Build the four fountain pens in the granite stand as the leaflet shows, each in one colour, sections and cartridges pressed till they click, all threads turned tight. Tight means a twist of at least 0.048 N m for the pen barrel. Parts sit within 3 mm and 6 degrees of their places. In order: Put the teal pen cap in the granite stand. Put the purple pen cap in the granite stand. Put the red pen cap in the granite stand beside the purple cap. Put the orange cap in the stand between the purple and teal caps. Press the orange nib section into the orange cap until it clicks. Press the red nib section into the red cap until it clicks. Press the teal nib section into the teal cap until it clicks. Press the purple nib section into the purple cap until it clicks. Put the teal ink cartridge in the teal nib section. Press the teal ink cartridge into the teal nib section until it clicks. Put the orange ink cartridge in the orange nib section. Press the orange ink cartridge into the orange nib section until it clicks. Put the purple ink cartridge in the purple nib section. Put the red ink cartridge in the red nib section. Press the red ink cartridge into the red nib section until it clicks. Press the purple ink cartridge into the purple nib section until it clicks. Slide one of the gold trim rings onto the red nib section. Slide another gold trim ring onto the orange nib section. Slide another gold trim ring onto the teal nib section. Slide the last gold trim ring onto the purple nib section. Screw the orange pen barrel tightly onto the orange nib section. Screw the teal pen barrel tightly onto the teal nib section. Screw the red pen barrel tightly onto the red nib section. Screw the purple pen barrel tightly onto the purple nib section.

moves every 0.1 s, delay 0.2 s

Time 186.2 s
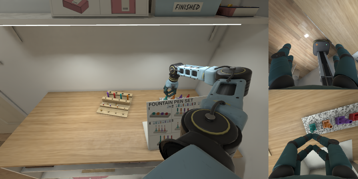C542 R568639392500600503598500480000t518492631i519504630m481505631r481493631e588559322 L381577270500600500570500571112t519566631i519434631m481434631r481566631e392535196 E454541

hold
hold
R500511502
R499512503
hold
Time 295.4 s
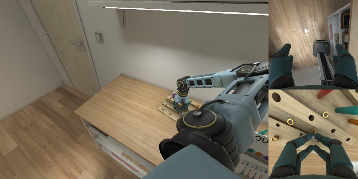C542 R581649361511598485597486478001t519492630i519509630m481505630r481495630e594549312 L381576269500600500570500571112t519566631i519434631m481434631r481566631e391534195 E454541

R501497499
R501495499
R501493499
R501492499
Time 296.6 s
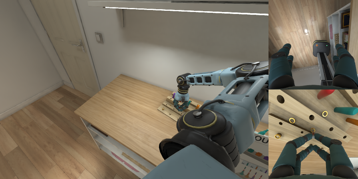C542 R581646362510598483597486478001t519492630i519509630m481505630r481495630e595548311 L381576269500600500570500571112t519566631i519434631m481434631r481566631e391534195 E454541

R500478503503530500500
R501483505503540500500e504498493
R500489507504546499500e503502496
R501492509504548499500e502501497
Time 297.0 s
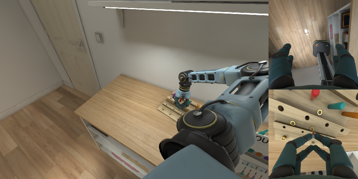C542 R581640364504599484582488444001t519492630i519509630m481505630r481495630e596547308 L381576269500600500570500571112t519566631i519434631m481434631r481566631e391534195 E454541

R502494509504548498500
R503495509503548498500
R503496510503548497500
R504497510503549497500
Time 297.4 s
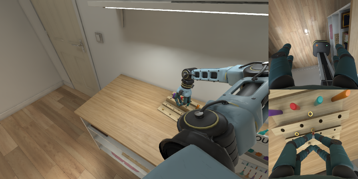C542 R581638367499599487544489411001t519492630i519509630m481505630r481495630e596547307 L381576269500600500570500571112t519566631i519434631m481434631r481566631e391534195 E454541

R505498511503549496500
R506499511502549496500
R507499511501548496500e498504504
R508499510501548496500
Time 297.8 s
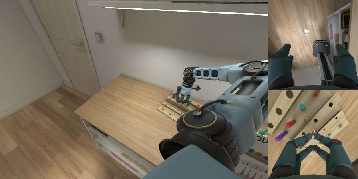C542 R583637371497600492487491401001t519492630i519509630m481505630r481495630e596546309 L381576269500600500570500571112t519566631i519434631m481434631r481566631e391534195 E454541

R510499510501548496500
R510498509500549496500t500511495i500480489
R511498509499549496500
R512499508498549496500
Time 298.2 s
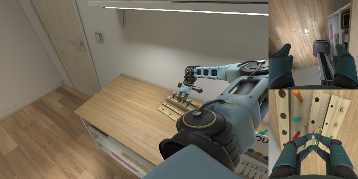C542 R586637375497600494434494425001t519492630i519509630m481505630r481495630e595547310 L381576269500600500570500571112t519566631i519434631m481434631r481566631e391534195 E454541

R513500507498548496500
R513500506498548497500
R514500505497548497500
R514501504497548498500
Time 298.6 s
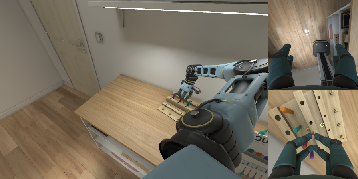C542 R591637378498600493402496481001t519492630i519509630m481505630r481495630e593548313 L381576269500600500570500571112t519566631i519434631m481434631r481566631e391534194 E454541

R514503503496548498500
R514505502496548499500e496511506
R513509500496547499500
R512513500497544500500
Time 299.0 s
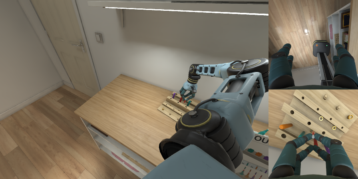C542 R595638379495599490405498531001t519492630i519509630m481505630r481495630e591550316 L381576269500600500570500571112t519566631i519434631m481434631r481566631e391534194 E454541

R509520499498532500500
R505523499499519500500
R502518499
hold
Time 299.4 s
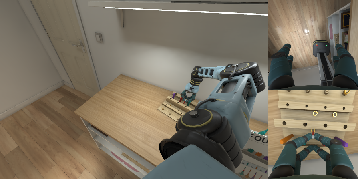C542 R598646380490599490427500569001t519492630i519509630m481505630r481495630e589555319 L381576269500600500570500571112t519566631i519434631m481434631r481566631e391534194 E454541

hold
hold
hold
hold
hold
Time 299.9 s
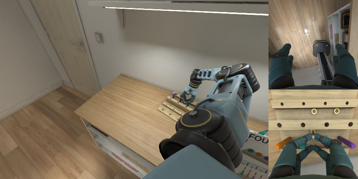C542 R598647380491599490428500569001t519492630i519509630m481505630r481495630e588556319 L381576269500600500570500571112t519566631i519434631m481434631r481566631e391534194 E454541

hold
R499499498
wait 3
R501502498
R502505498
R501507499
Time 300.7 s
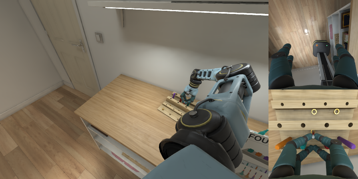C542 R598647379491599490428500569001t519492630i519509630m481505630r481495630e589556319 L381576269500600500570500571112t519566631i519434631m481434631r481566631e391534194 E454541

R501506499
R500504499
R501503498
R502501497503500500500
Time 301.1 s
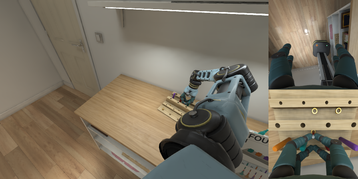C542 R599650379490599490428500569001t519492630i519509630m481505630r481495630e588557320 L381576269500600500570500571112t519566631i519434631m481434631r481566631e391534194 E454541

R505500495505500500500
R506498494507501500500
R507497494508501500500
R507497494509501501500
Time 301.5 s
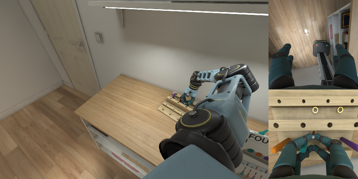C542 R600651379491599493428498569001t519492630i519509630m481505630r481495630e589555318 L381576269500600500570500571112t519566631i519434631m481434631r481566631e391534194 E454541

R507498494509500501500
R507498493508500501500
R507498493507500500500
R505498495505500500500
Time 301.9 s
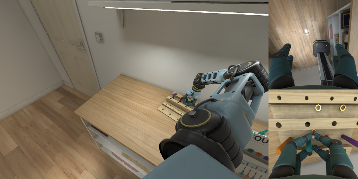C542 R602650377490599504428490569001t519492630i519509630m481505630r481495630e593550314 L381576269500600500570500571112t519566631i519434631m481434631r481566631e391534195 E454541

hold
R499498499
hold
R498495499
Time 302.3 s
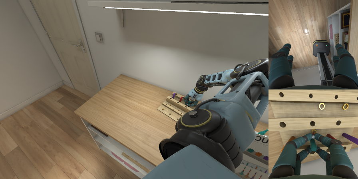C542 R603650376490599509428486568001t519492630i519509630m481505630r481495630e594549312 L381576269500600500570500571112t519566631i519434631m481434631r481566631e391534195 E454541

R499493499
R500491499
R500491499
hold
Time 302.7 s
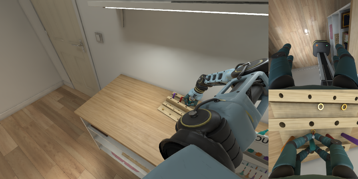C542 R603648376490599509428486568001t519492630i519509630m481505630r481495630e594547312 L381576269500600500570500571112t519566631i519434631m481434631r481566631e391534194 E454541

hold
hold
hold
R500487498
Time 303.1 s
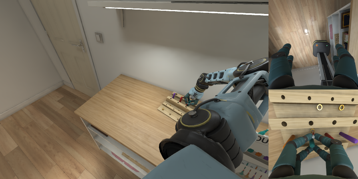C542 R603647377490599509428487568001t519492630i519509630m481505630r481495630e594547311 L381576269500600500570500571112t519566631i519434631m481434631r481566631e391534195 E454541

R500474498
R500461498
R500454499e505481483
R500451499
R500451499
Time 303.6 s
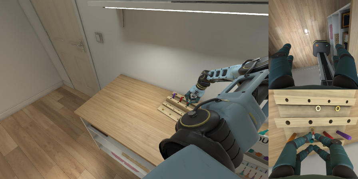C542 R603638376490599509428487568001t519492630i519509630m481505630r481495630e595541307 L381576269500600500570500571112t519566631i519434631m481434631r481566631e391534194 E454541

R500455499
R500461499
R500475498
R500487499
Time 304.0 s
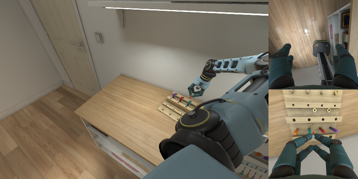C542 R603622377490599509428487568001t519492630i519509630m481505630r481495630e596535302 L381576269500600500570500571112t519566631i519434631m481434631r481566631e391534195 E454541

R500496499
hold
hold
B499500499
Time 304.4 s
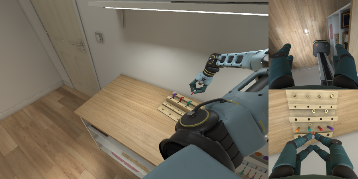C542 R603617377490599509428487568001t519492630i519509630m481505630r481495630e596534302 L381576270500600500570500571112t519566631i519434631m481434631r481566631e391534195 E454541

B492499495
B478497486
B462495476
B451494468
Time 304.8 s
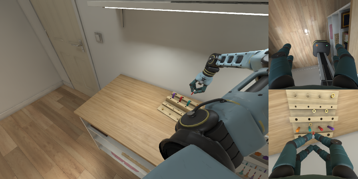C542 R604617376490599509428487568001t519492630i519509630m481505630r481495630e599533299 L382577269501600500570500571112t519566631i519434631m481434631r481566631e394534193 E454541

R506499495501500501500 B445494465
B445494465
R496499500 B450494468
B461495474
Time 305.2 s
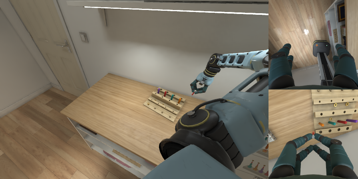C542 R603617376489599509428486568001t519492630i519509630m481505630r481495630e594533301 L381575269500600500570500571112t519566631i519434631m481434631r481566631e390534195 E454541

B475497483
B489499492
B490495493
B480488485
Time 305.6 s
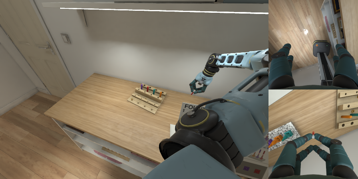C542 R602617377489599510428486568001t519492630i519509630m481505630r481495630e594534302 L381576270500600500570500571112t519566631i519434631m481434631r481566631e389535196 E454541

B466481474
B456476466
B451474463
B451474464
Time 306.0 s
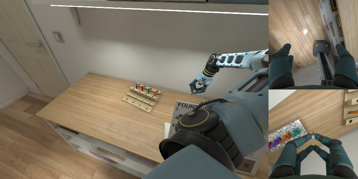C542 R605617376491599509428487568001t519492630i519509630m481505630r481495630e603533297 L383577269501600500570500571112t519566631i519434631m481434631r481566631e397534194 E454541

B458477468
B469483475
B482491486
hold
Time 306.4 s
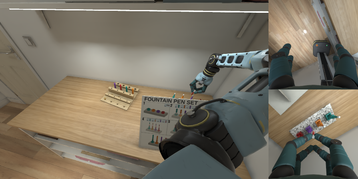C542 R602618377489599509428486568001t519492630i519509630m481505630r481495630e595533301 L380575269500600500570500571112t519566631i519434631m481434631r481566631e390535195 E454541

hold
hold
hold
hold
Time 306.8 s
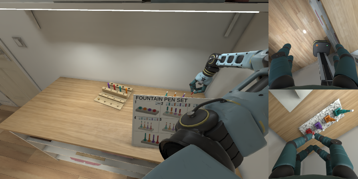C542 R603617376490599509428486568001t519492630i519509630m481505630r481495630e596533302 L381576269500600500570500571112t519566631i519434631m481434631r481566631e391534195 E454541

hold
hold
hold
hold
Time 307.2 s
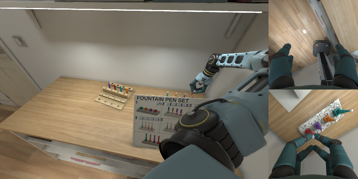C542 R603617376490599509428486568001t519492630i519509630m481505630r481495630e595534301 L381576269500600500570500571112t519566631i519434631m481434631r481566631e391534195 E454541

hold
hold
hold
R500499501500487499500
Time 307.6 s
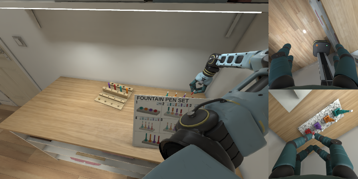C542 R603617376490599509428486568001t519492630i519509630m481505630r481495630e596534301 L381576269500600500570500571112t519566631i519434631m481434631r481566631e391534195 E454541

R500498504499473498500
R500501506499461497500
R500504507499455497500
R499506506499452497500
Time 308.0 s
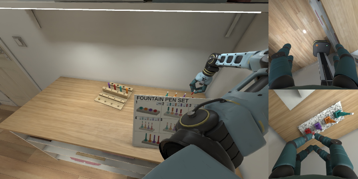C542 R603617378490599507416488554001t519492630i519509630m481505630r481495630e596536304 L381576270500600500570500571112t519566631i519434631m481434631r481566631e391534195 E454541

R499506505500450496500
R498505504500450496500
R498505503501450496500
R498506501501450496500e500510504
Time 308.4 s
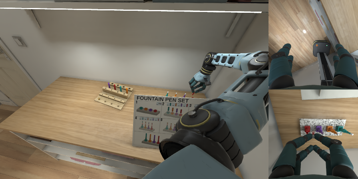C542 R603620380492600499401492492001t519492630i519509630m481505630r481495630e594541308 L381576269500600500570500571112t519566631i519434631m481434631r481566631e391534194 E454541

R500506500502450497500
R500506498503450497500
R501507497503452497500
R501512497503459498500
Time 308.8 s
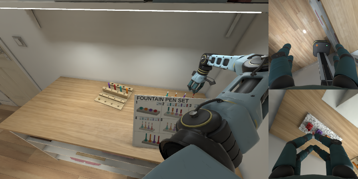C542 R603622381497600498418496443001t519492630i519509630m481505630r481495630e595543309 L381576269500600500570500571112t519566631i519434631m481434631r481566631e391534194 E454541

R501516497502468498500
R501513498501481499500
R500507498501491500500
hold
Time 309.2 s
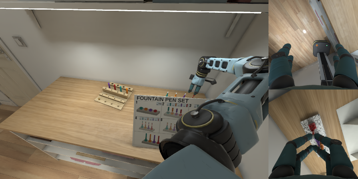C542 R603626380500600499453499412001t519492630i519509630m481505630r481495630e595544309 L381576269500600500570500571112t519566631i519434631m481434631r481566631e391534195 E454541

R500499498
hold
Rt500512494i500478487m500480488r500520488
Rt500513494i500476486m500479487r500521487
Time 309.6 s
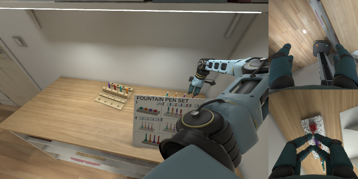C542 R603628380500600500457500410001t519492630i519509630m481505630r481495630e595544309 L381576269500600500570500571112t519566631i519434631m481434631r481566631e391534194 E454541

R500500499m500478487r500522487
R500501499
R500502499
R500502499
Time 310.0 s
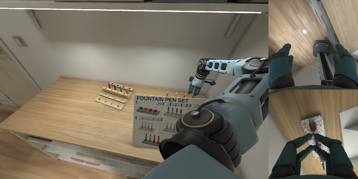C542 R603628380499600500457500410001t519491630i519509630m481505630r481495630e595544309 L381576269500600500570500571112t519566631i519434631m481434631r481566631e391534194 E454541

R500503498
R500504498
R500505498
R500505499
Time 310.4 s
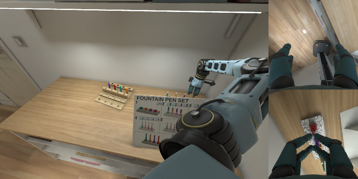C542 R603629380499600500457500410001t519491630i519508630m481505630r481495630e595545309 L381576269500600500570500571112t519566631i519434631m481434631r481566631e391534194 E454541

R500507499
R501508499
R501509500
hold
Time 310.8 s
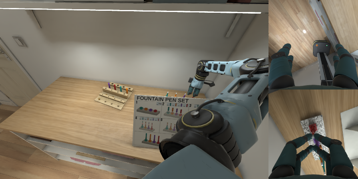C542 R603630380500600500457500410001t519491630i519508630m481505630r481495630e595546310 L381576270500600500570500571112t519566631i519434631m481434631r481566631e391534195 E454541

hold
R500503499
R500499499t500514493i500478488
R500497499
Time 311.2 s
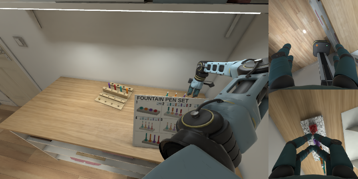C542 R604631381500600500457500410000t519491630i519508629m481505630r481495630e595546311 L381577270500600500570500571112t519566631i519434631m481434631r481566631e392535195 E454541

R500495499
hold
Rt500510496i500484492m500485492r500515492
Rt500506498i500491496m500491496r500509496
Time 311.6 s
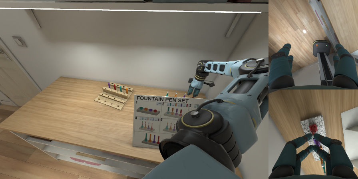C542 R603630380500600500457500410001t519491630i519508629m481505630r481495630e595545310 L381576269500600500570500571112t519566631i519434631m481434631r481566631e391534194 E454541

hold
hold
R500499499
Rt500505498i500493497m500493497r500507497
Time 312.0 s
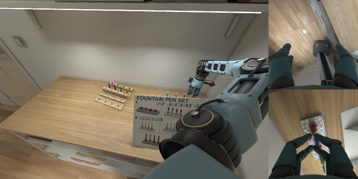C542 R603630380500600500457500410002t519490631i519508630m481506630r481494630e595545310 L381576269500600500570500571112t519566631i519434631m481434631r481566631e391534195 E454541

Rt500502499i500497499m500498499r500502499
Rt500499500i500501500m500501500r500499500
Rt500497500i500503500m500503500r500497500
Rt500495500i500505500m500505500r500495500
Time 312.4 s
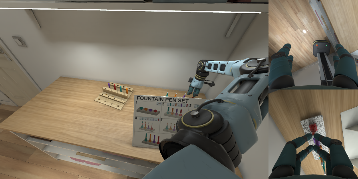C542 R603630380499600500457500410005t519489631i519510630m481507631r481493631e595545310 L381576269500600500570500571112t519566631i519434631m481434631r481566631e391534195 E454541

Rt500493500i500508500m500508500r500492500
Rt500496500i500505500m500508500
Ri500503501
Rr500497500
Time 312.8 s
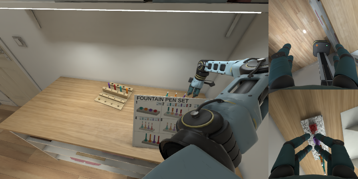C542 R603630380499600500457500410016t519483631i519516630m481513631r481487631e595545310 L381576269500600500570500571112t519566631i519434631m481434631r481566631e391534194 E454541

hold
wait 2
R502490499
R503482499t500504500i500495500m500496500r500504500
R503483499
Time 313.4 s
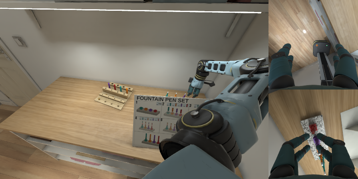C542 R603629380499600500457500410017t519483631i519517631m481516631r481484631e595545309 L381576269500600500570500571112t519566631i519434631m481434631r481566631e391534194 E454541

Rt500504500i500495500r500504500
Rt500505500i500495500m500496500r500504500
Ri500495500r500504500
Rt500505500i500495500m500496500r500504500
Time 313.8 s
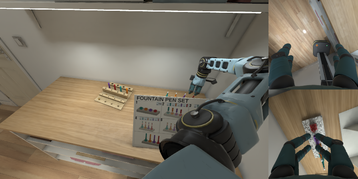C542 R604625380500600500457500410009t519487631i519512631m481513631r481487631e595544309 L381576269500600500570500571112t519566631i519434631m481434631r481566631e391534195 E454541

Rt500505500i500495500m500496500r500504500
Rt500505500i500496500r500504500
Ri500497500m500496500r500504500
Rm500496501r500504500
